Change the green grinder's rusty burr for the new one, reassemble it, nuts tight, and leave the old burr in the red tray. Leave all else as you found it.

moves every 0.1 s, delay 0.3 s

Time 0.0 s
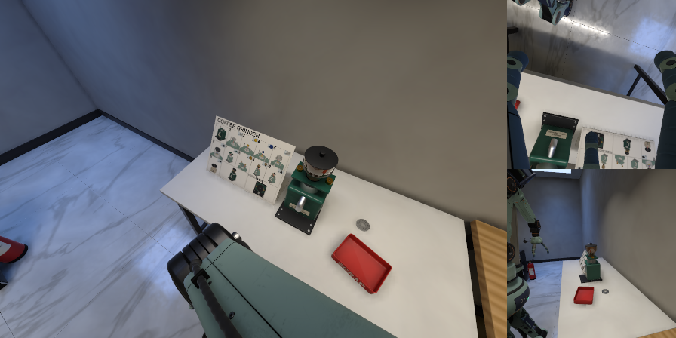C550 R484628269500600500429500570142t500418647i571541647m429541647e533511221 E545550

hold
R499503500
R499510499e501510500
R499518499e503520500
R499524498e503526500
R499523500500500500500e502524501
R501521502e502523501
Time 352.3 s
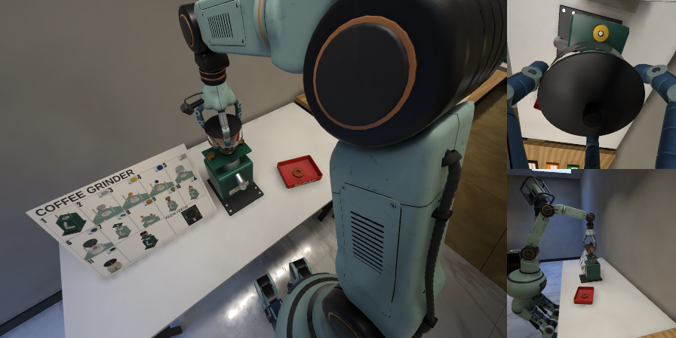C553 R473596361500600500469500595102t500440647i548530646m448532646e524519292 E478553

Rt498510500
R499502500t498510500
Rt498510500
R499500500t498510500
R498500500t498510500
R498500500t498510500
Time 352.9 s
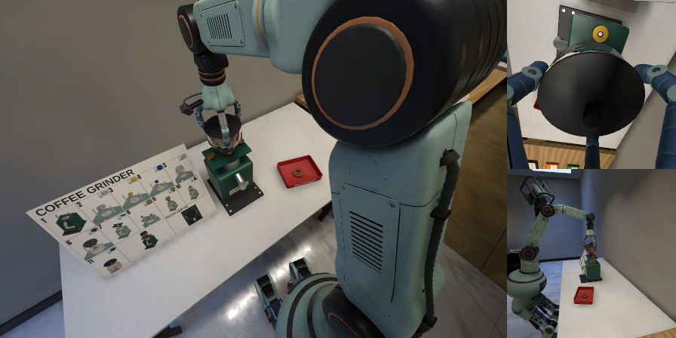C553 R473596361500600500469500595102t500440647i548530646m448532646e524519292 E478553

R498499500t498510500
R499500500t498510500
R500501500t498510500
R501502500t498510500
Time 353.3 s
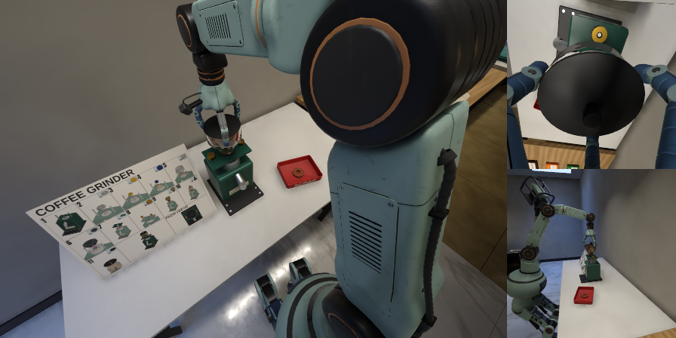C553 R472596361500600500469500595102t500440647i548530646m448532646e524520292 E478553

Rt498510500
Rt498510500
R500501501t498510500
R500500502t498510500
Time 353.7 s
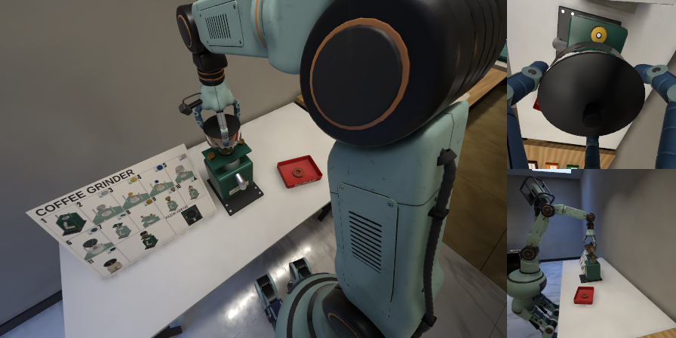C553 R472596361500600500469500595102t500440647i548530646m448532646e524520292 E478553

Rt498510500
R500499501t498510500
R501498501t498510500
R501499500t498510500
R500501500t498510500
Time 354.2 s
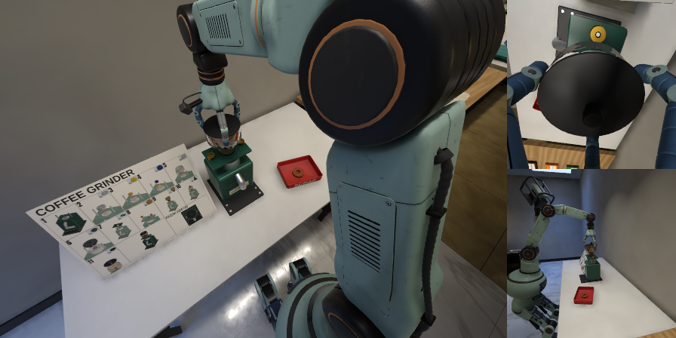C553 R472596362500600500469500595102t500440647i548530646m448532646e523520293 E478553

R500502500t498510500
R500502500t498510500
R500502500t498510500
R500502500t498510500
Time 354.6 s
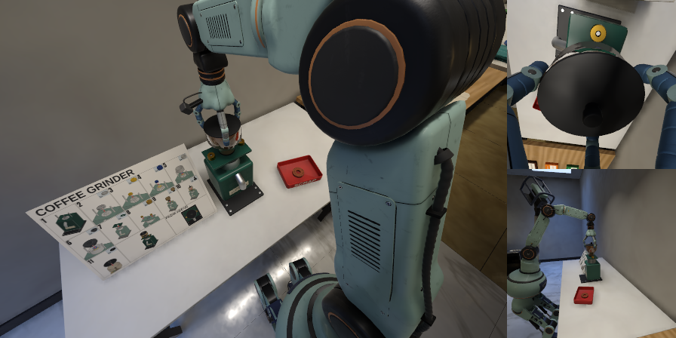C553 R472597362500600500469500595102t500440647i548530646m448532646e523520293 E478553

R500502500t498510500
R501502500499500501500t498510500
R501503500t498510500
R500504500t498510500
